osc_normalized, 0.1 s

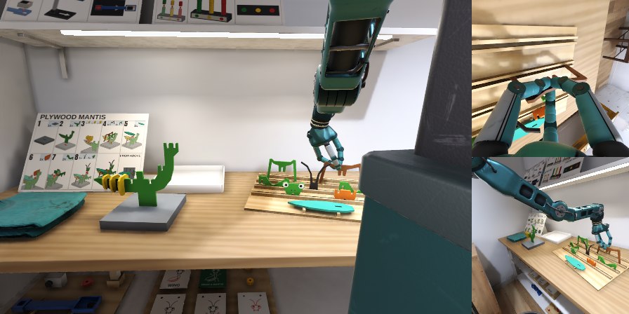R 568 -321 853, -20 -46 -87, -76 -49 43, 4, tips 0 -8 151, 7 4 152, -12 7 154. Base. Camera -142 180 1073, 95 -18 -24, -19 -98 0

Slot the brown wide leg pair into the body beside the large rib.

[0.000, 0.000, 0.000, 0.000, 0.000, 0.000, 0.91, 0.000, 0.008, -0.003, -0.012, -0.009, -0.007, 0.016, -0.008, -0.014, 0.000, 0.000, 0.000]
